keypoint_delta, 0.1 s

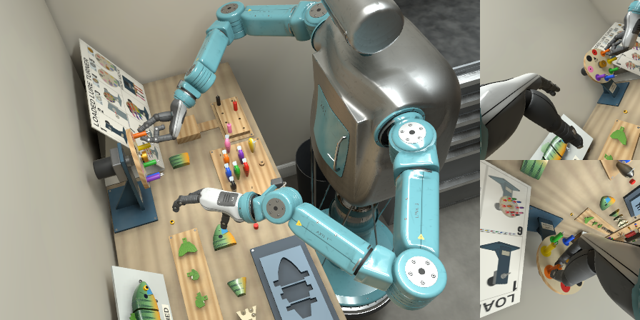R -342 958 875, -95 0 -32, 23 71 -67, 1, tips 15 36 124, 16 58 124, 7 45 63. L -158 916 576, -51 86 10, 83 52 -20, 96, tips 15 12 123, 21 -106 124, 4 -106 125. Base. Camera 1182, -6 78 62, 100 8 0

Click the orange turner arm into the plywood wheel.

R505500500500503500498497506t500501500i501499500m500500500 L497501499501501500501501500 B500500500
